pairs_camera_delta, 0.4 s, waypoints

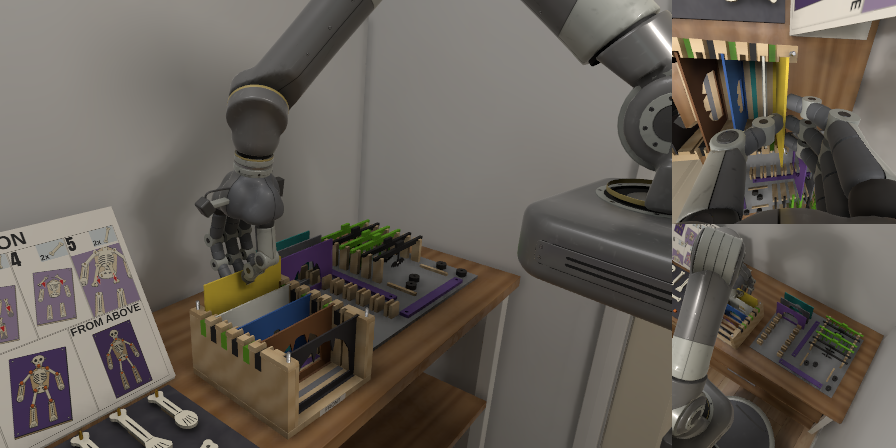R -153 74 904, -15 89 43, -74 -39 55, 0, tips 0 -12 176, 30 9 178, 0 9 178, -30 9 178. Base. Camera 559, 4 -94 -35

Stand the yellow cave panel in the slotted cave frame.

position x=-1 y=+32 z=+12 rotation rx=+0.1 ry=-0.1 rz=+0.2 thumb thumb_x=+0 thumb_y=+14 thumb_z=-6 index index_x=+0 index_y=-8 index_z=-3 middle middle_x=+0 middle_y=-6 middle_z=-2 ring ring_x=+0 ring_y=-6 ring_z=-3 | base forward=+0 left=+0 turn_left=+0.0
